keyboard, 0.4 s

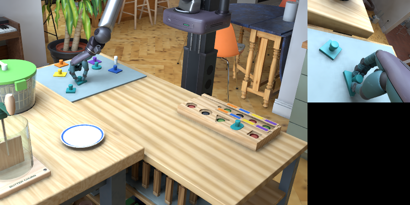R -324 717 1616, 0 100 0, -99 0 -17, 10, tips 15 32 124, 24 57 125, 6 58 125, -10 40 66, -21 39 59. Base. Camera 751, 2 46 89, 100 -4 0

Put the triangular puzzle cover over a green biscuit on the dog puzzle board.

> d21 r52 s12 q3 x10 thumb 0 1 -1 index -1 -2 -1 middle 0 -1 -1 ring 0 0 -3 little 1 1 -2
